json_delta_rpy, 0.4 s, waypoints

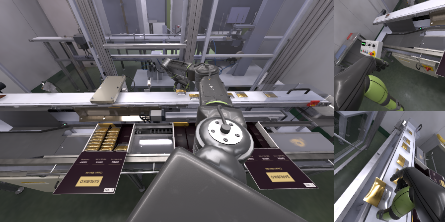R 361 -696 154, 1 -3 -100, -82 -57 1, 56, tips 15 -1 124, 15 95 125, 6 44 74, -10 40 66, -22 39 60. L 450 253 360, 0 0 -100, -100 0 0, 96, tips 15 12 123, 21 -106 124, 4 -106 125, -13 -107 122, -28 -104 102. Base. Head -56 45. Camera 67 -69 625, 40 -59 -71, -83 -56 0

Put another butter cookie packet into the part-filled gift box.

{"right": {"position": {"x": 18.8, "y": -26.2, "z": -6.3}, "rotation": {"roll": -1.3, "pitch": -0.7, "yaw": 0.0}, "thumb": {"thumb_x": 0.1, "thumb_y": 0.3, "thumb_z": 0.3}, "index": {"index_x": -0.1, "index_y": 0.7, "index_z": 0.7}, "middle": {"middle_x": 0.0, "middle_y": 0.0, "middle_z": -0.3}, "ring": {"ring_x": -0.8, "ring_y": -0.4, "ring_z": 0.0}, "little": {"little_x": 0.2, "little_y": -0.1, "little_z": 0.2}}, "left": {"position": {"x": 0.2, "y": -0.2, "z": -0.2}}, "base": {"forward": 0.1, "left": 0.0, "turn_left": 0.0}, "head": {"pan": 0.2, "tilt": 0.0}}
